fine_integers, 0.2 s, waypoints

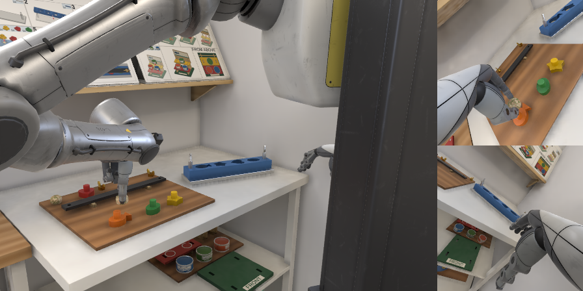R 356 -159 62, 32 12 -94, 88 33 34, 104, tips 9 -10 133, 25 112 135, 7 113 135, -11 113 131. L 329 405 82, 3 1 -100, -100 -9 -3, 10, tips 15 -31 134, 17 -68 135, 7 -47 72, -11 -44 63. Base. Camera -485 400 415, 93 -27 -25, -28 -96 2
35611,-15898,6203,16686,23923,4130,10370,876,-998,13307,2489,11229,13491,651,11272,13533,-1137,11313,13133,32942,40481,8220,-23038,20996,-189,1042,1538,-3105,13379,1662,-6794,13514,677,-4741,7190,-1069,-4443,6301,0,0,0

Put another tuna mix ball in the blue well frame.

35644,-15888,6193,16696,23939,4128,10370,877,-993,13308,2491,11221,13493,655,11266,13535,-1140,11305,13136,36340,35861,8494,-23037,21049,-201,0,1627,-4492,12987,1822,-5546,13147,677,-4740,6891,-1068,-4511,6100,-3,6,4
